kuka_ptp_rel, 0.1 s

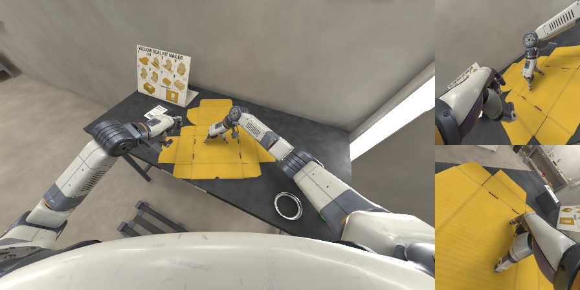R joints 51 8 -52 52 75 -66 -63, 608 10 12, 1 1 -100, 4 100 1, 75, tips 11 -14 122, 15 107 123, 6 44 75, -10 40 67, -21 39 59. L joints 16 46 -20 134 39 -65 22, 484 161 216, 28 -19 -94, -83 44 -34, 28, tips 16 -17 107, 16 -77 108, 6 -44 74, -10 -40 66, -22 -39 59. Torso joints 804. Base. Head 0 54. Camera 121 0 646, 59 0 -81, 0 -100 0

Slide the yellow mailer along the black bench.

R: PTP_REL {A1 -0.99, A2 1.72, A3 -1.27, A4 3.79, A5 0.02, A6 0.60, A7 2.25}
R: GRIP(59.5)
R: SET_thumb({thumb_x 1.5, thumb_y 1.3, thumb_z 0.1})
L: PTP_REL {A1 -0.47, A2 -2.51, A3 -2.56, A4 -1.82, A5 -2.51, A6 2.87, A7 -1.76}
L: GRIP(29.0)
